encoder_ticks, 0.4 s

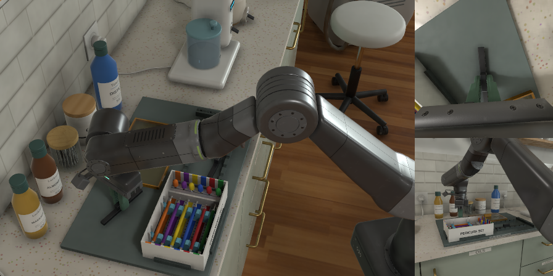R joints 14 60 45 0 75 -55, 705 -232 32, 0 0 -100, 65 -76 0, 11. Torso joints 441. Base. Camera 664 570 1007, -14 -70 -70, -98 19 0
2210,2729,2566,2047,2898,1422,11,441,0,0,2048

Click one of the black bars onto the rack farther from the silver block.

2191,2648,2629,2047,2913,1506,0,441,0,0,2048
